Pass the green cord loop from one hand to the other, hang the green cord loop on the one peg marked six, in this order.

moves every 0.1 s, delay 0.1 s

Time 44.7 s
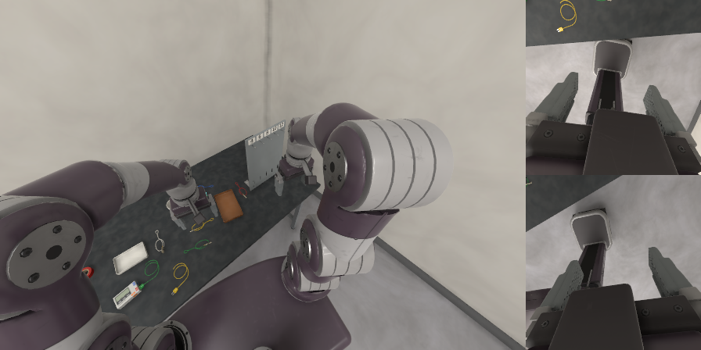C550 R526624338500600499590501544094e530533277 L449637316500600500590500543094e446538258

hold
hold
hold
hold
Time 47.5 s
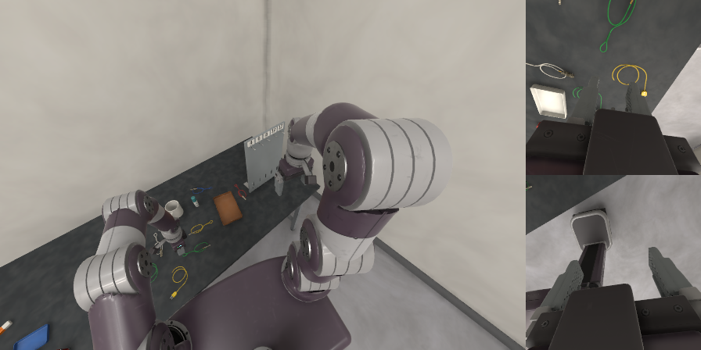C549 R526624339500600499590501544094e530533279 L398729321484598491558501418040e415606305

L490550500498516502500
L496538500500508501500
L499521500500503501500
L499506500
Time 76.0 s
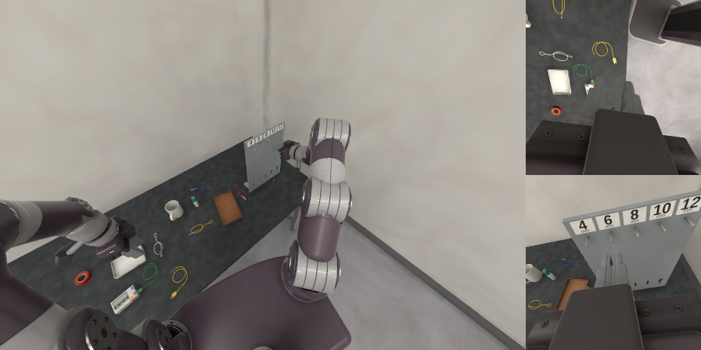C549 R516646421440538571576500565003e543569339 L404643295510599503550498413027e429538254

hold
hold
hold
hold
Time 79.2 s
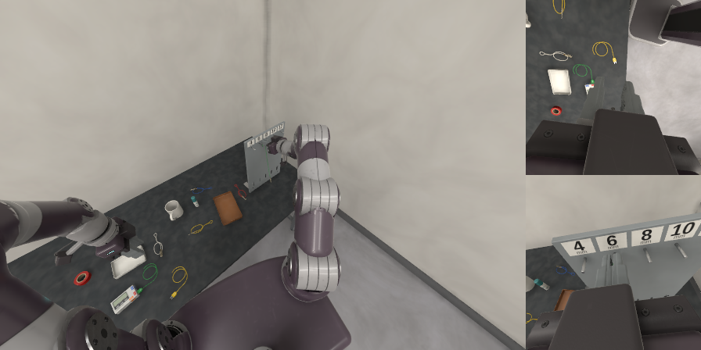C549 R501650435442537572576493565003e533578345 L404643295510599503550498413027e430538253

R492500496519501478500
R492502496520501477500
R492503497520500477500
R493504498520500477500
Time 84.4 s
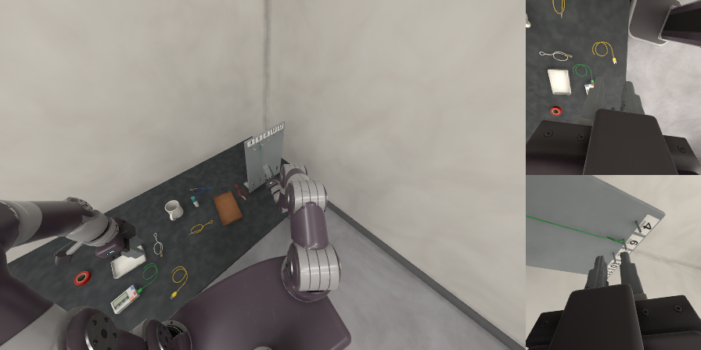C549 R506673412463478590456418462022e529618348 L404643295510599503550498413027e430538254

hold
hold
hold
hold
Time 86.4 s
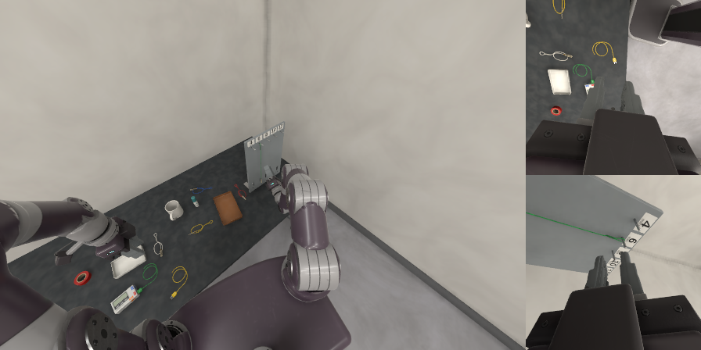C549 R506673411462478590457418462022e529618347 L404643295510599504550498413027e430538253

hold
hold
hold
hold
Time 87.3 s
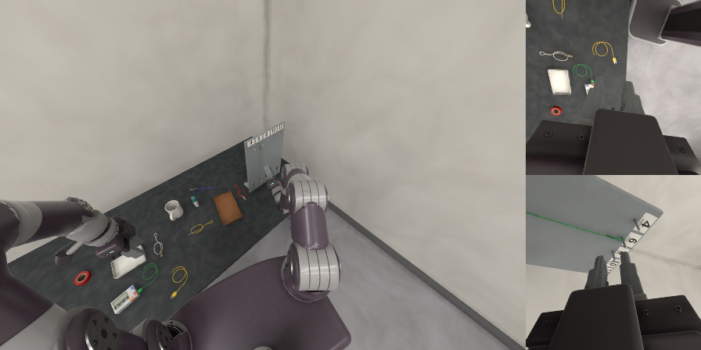C549 R506673411462478590457418462022e529618347 L404643295510599504550498413027e430538253

done
